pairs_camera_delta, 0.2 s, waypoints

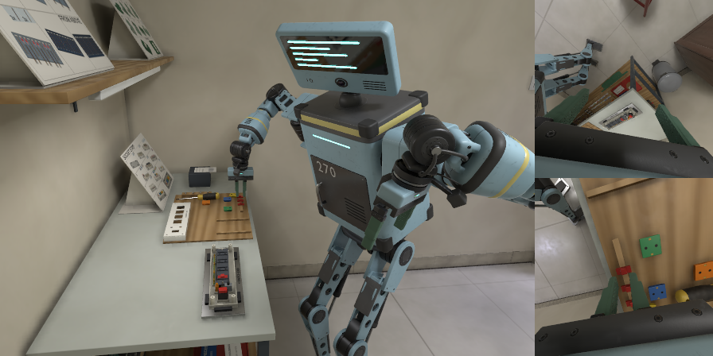R -120 71 1634, -2 94 35, -99 2 -11, 20. L 236 109 723, -18 84 51, -74 23 -63, 110. Base. Camera 715, 2 -94 -35

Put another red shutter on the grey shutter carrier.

R: position x=+0 y=+23 z=+9 | L: position x=+0 y=+0 z=+0 rotation rx=+0.0 ry=-0.6 rz=-0.6 | base forward=+0 left=+0 turn_left=+0.0
